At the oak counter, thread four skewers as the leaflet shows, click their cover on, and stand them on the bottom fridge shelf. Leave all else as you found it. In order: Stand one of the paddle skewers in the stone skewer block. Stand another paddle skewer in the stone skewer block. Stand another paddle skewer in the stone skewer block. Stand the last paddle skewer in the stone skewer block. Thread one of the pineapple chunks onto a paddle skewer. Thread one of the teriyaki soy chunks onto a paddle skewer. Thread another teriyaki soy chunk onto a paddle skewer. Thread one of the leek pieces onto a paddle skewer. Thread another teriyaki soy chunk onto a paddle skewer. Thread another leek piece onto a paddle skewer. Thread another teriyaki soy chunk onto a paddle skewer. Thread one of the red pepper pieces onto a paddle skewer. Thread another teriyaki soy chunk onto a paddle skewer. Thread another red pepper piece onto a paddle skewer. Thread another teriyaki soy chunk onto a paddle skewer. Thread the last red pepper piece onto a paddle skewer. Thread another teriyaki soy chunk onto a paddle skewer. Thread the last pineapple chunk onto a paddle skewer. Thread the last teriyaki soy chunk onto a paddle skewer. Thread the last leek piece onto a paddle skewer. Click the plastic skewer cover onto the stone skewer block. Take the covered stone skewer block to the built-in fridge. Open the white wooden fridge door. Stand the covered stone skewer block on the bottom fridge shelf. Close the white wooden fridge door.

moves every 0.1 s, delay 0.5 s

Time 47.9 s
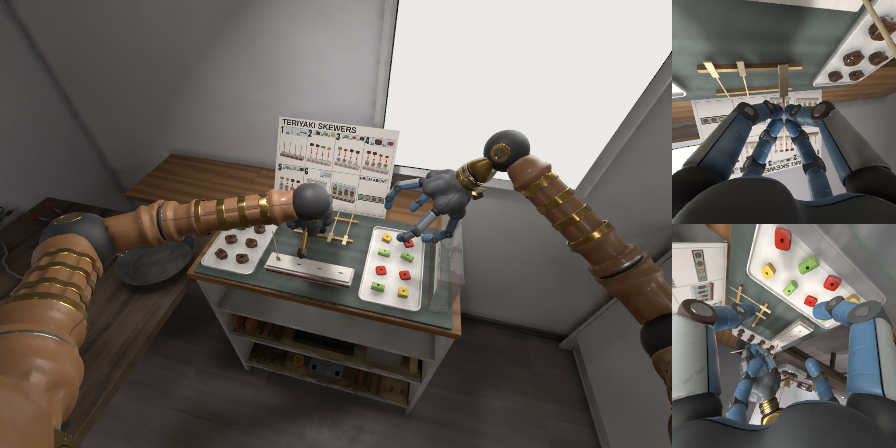C544 R549640399447584514461491408112t500434679i566500679m500566678r434500678e639615306 L481652417489572569420535451008t500514679i514500679m500486679r486500679e388600340 E507545

L496499482514498499500
L496503484512499499500
L496505486511499499500
L497507488510499499500
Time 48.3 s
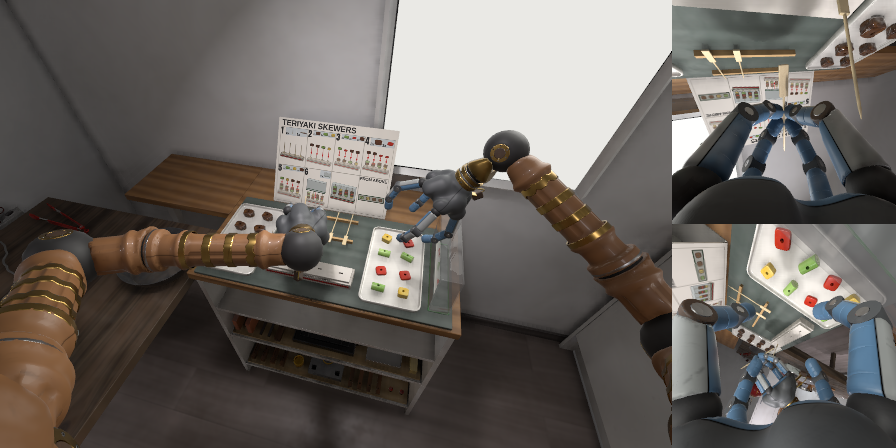C544 R549640400448584514461491408112t500434679i566500679m500566678r434500678e639615306 L479648407490551585422550461008t500514679i514500679m500486679r486500679e382605335 E507545

L497508490509499499500
L498508492508499500500e503517492
L498509494505499500500e502519489
L498511495503499500500e501517489
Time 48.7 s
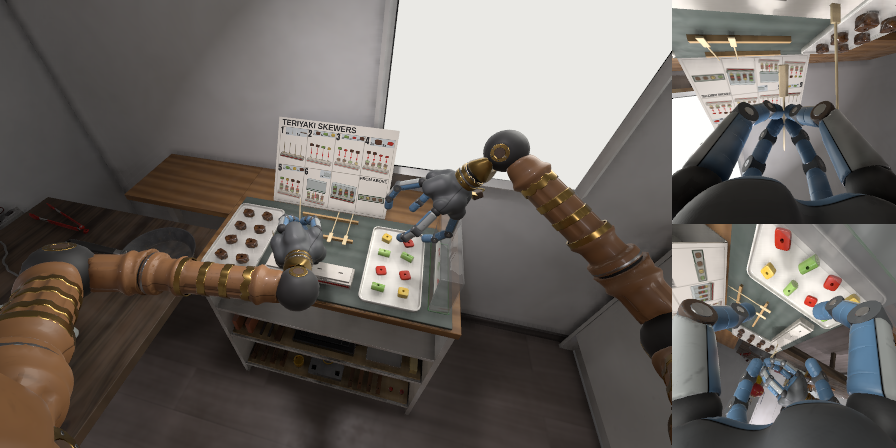C544 R549640400448584514461491408112t500434679i566500679m500566678r434500678e639615306 L477646399489533594424558471008t500514679i514500679m500486679r486500679e381610331 E507545

L499510497e501511493
L500509498
L500506499
L500503499
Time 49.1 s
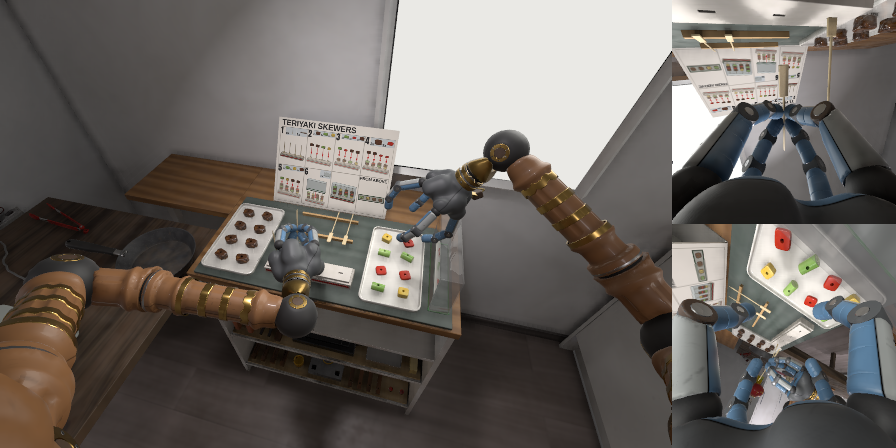C544 R549640400448584514461491408112t500434679i566500679m500566678r434500678e639615306 L476649395489520597425563478008t500514679i514500679m500486679r486500679e381615328 E507545

hold
hold
hold
L500502499
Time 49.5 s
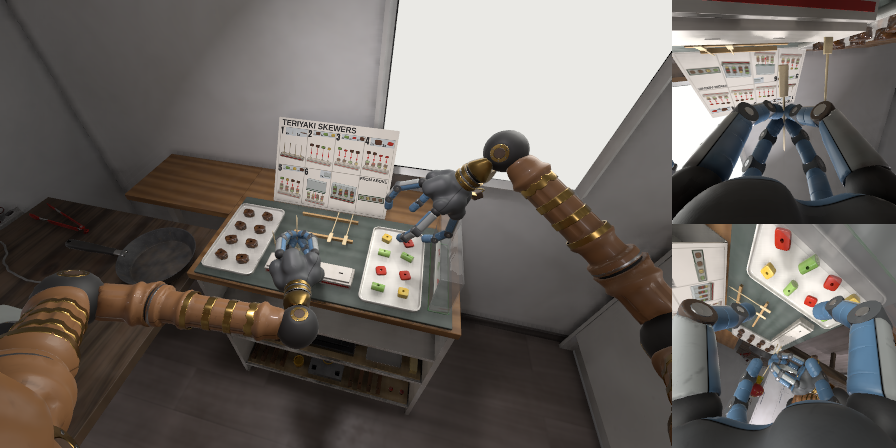C544 R549640400448584514461491408112t500434679i566500679m500566678r434500678e639615306 L475654394488517598425563479008t500514679i514500679m500486679r486500679e382621325 E507545

L501505499
L501506498
L500505498
L500505499
L500505499
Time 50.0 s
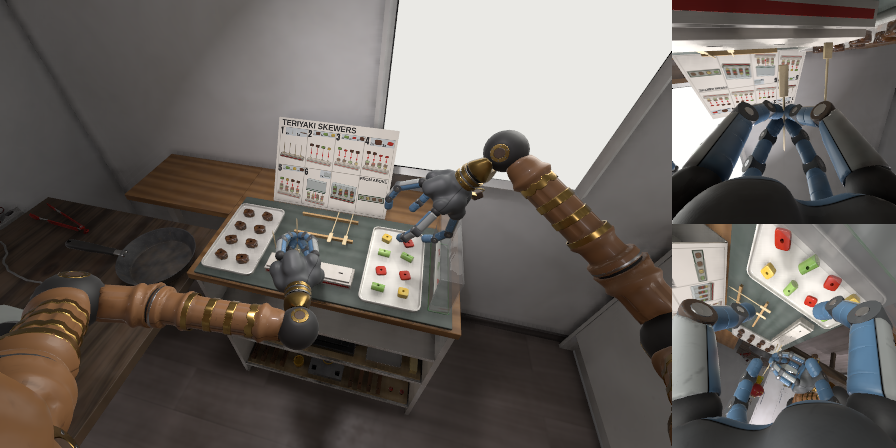C544 R549640400448584514461491408112t500434679i566500679m500566678r434500678e639615306 L475655394488517598425563479008t500514679i514500679m500486679r486500679e382621325 E507545

L500504499
L499504499
L499503499
L500502499
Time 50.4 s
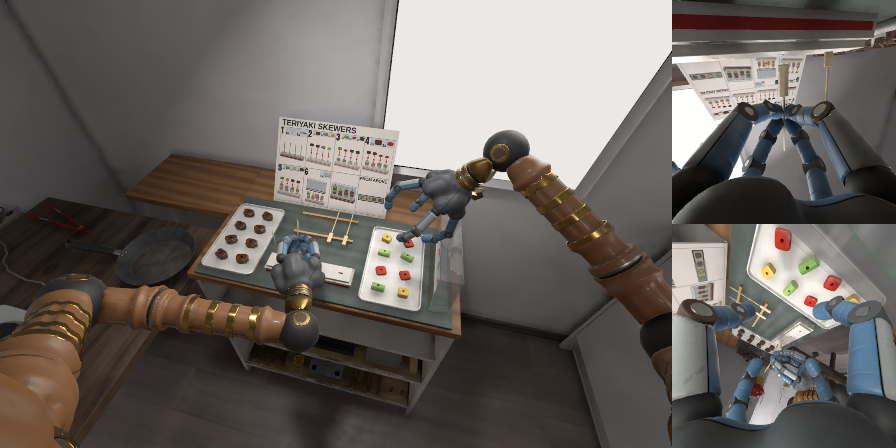C544 R549640400448584514461491408112t500434679i566500679m500566678r434500678e639615306 L476657394488517598425563479008t500514679i514500679m500486679r486500679e383622324 E507545

L500502499
hold
hold
hold
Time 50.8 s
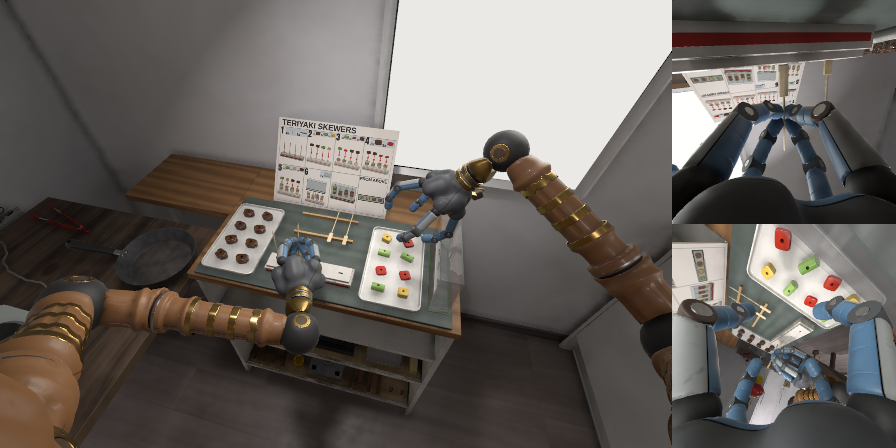C544 R549640400448584514461491408112t500434679i566500679m500566678r434500678e639615306 L475660394488517598425563479008t500514679i514500679m500486679r486500679e383623324 E507545

hold
L499500498502500499500
L498501497504500498500e498509491
L498502496505500498500e497515486
L498502495505500498500e498515486
L498502495506500498500e499514487
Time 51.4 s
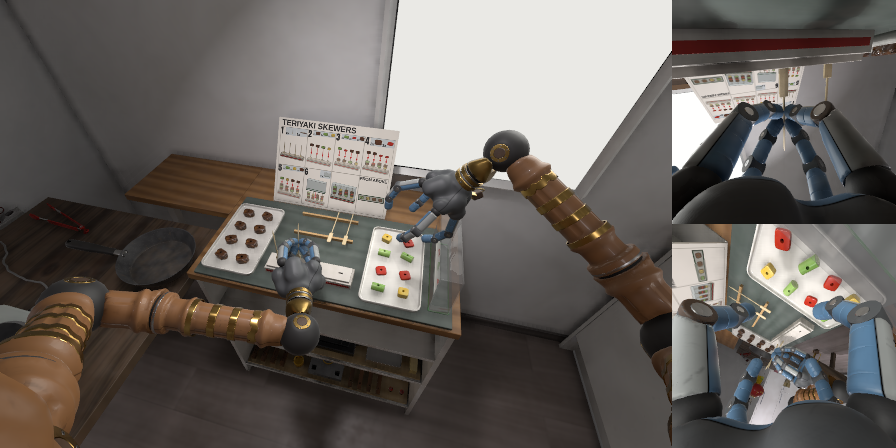C544 R549640400448584514461491408112t500434679i566500679m500566678r434500678e639615306 L476660394488518598425563479008t500514679i514500679m500486679r486500679e383624324 E507545

L498503495506500498500e500514486
L499505495505500499500e500513487
L499505496504500499500e501512488
L499505498e501508492
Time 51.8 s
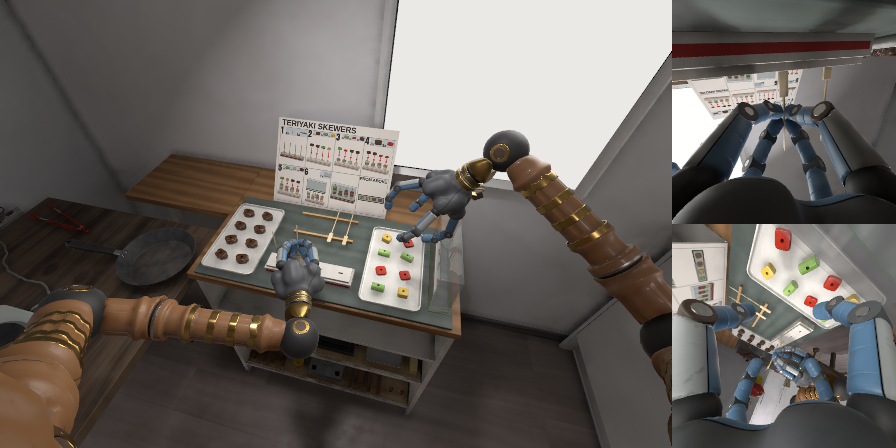C544 R549640400448584514461491408112t500434679i566500679m500566678r434500678e639615306 L475661393488513598427566482008t500514679i514500679m500486679r486500679e382627320 E507545

L500505499
L500505499
L500503499
L499501499
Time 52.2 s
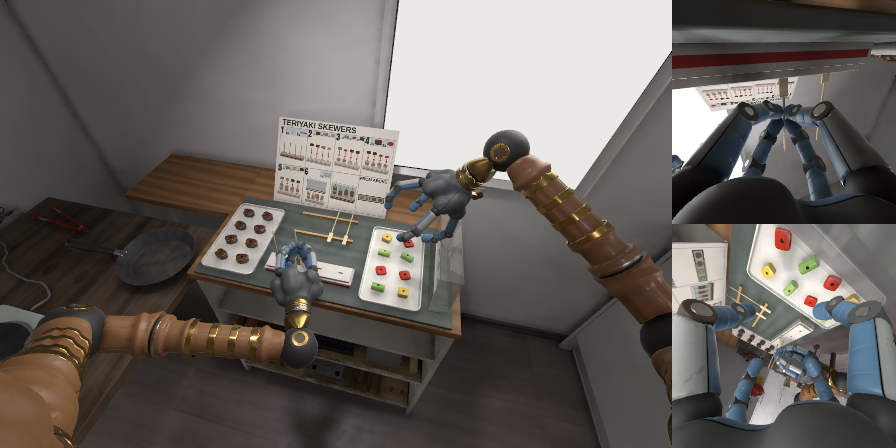C544 R549640400448584514461491408112t500434679i566500679m500566678r434500678e639615306 L475662391488506599428569487008t500514679i514500679m500486679r486500679e382633314 E507545

hold
hold
hold
Lt500499500i499501500m499501500r501499500
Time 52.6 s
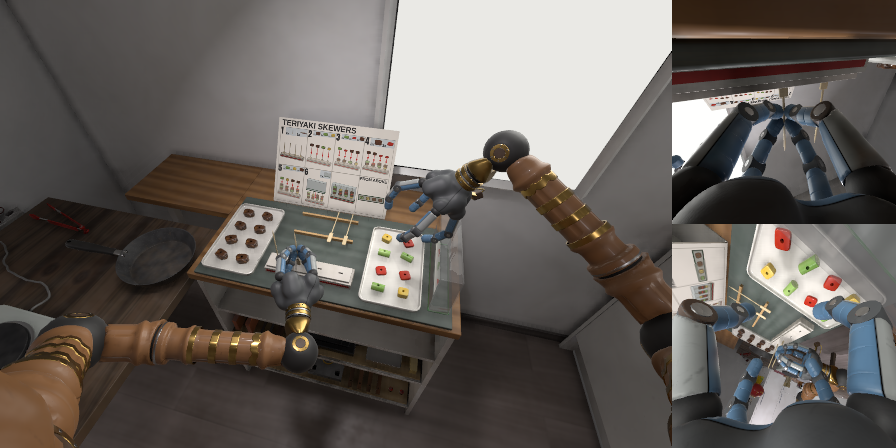C544 R549641400448584514461491408112t500434679i566500679m500566678r434500678e639615306 L474665391488504599429569489008t500514679i514500679m500486679r486500679e383636312 E507545

Lt500501500i499500500m500501500r501500500
Li501500500m500499500r499500500
Lt500502500i502500500m500498500r498500500
Lt500502500i503501500m500497500r497500500
Lt500503500i504501500m500497500r497500500
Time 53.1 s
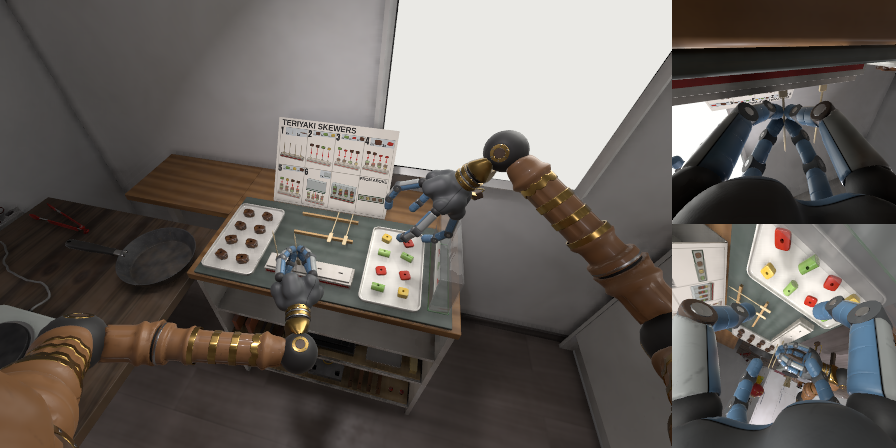C544 R549641400448584514461491408112t500434679i566500679m500566678r434500678e639615306 L474665391488504599429569489008t500514679i514500679m500486679r486500679e382636312 E507545

Lt500505500i505501500m500495500r496500500
hold
hold
hold
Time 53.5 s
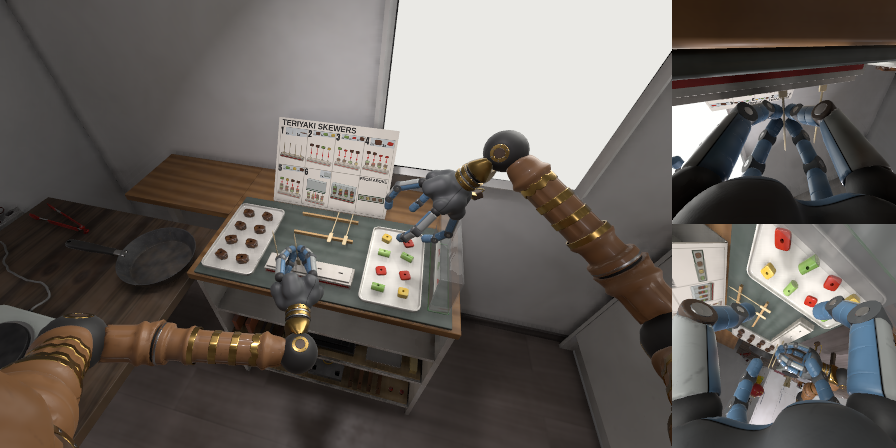C544 R549641400448584514461491408112t500434679i566500679m500566678r434500678e639615306 L474665391488504599429569489011t500515679i515499679m500485679r484500679e382636312 E507545

L501498494r499500500
L502496486
L506492481498501500500
L512488480494502499500
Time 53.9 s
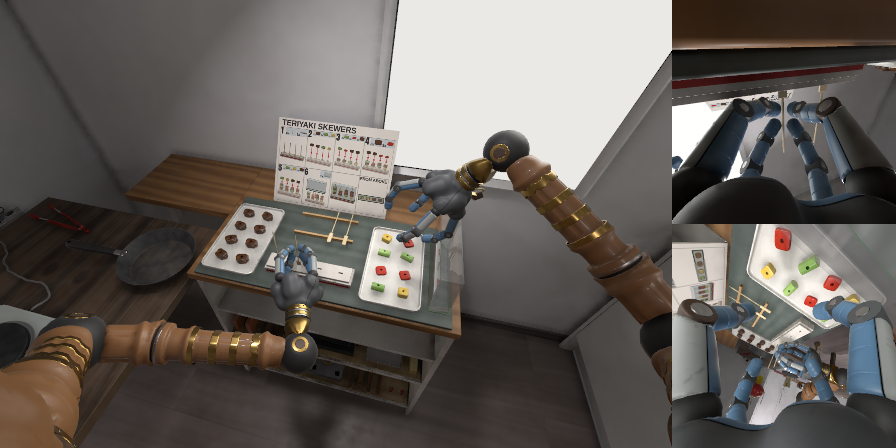C544 R549641400448584514461491408112t500434679i566500679m500566678r434500678e639615306 L474665391488504599429569489020t500520679i520500679m500480679r480500679e382636312 E507545

L519485484489503498500
L524483490485504498500
L526483497483504499500
L523485504482504499500e514501512
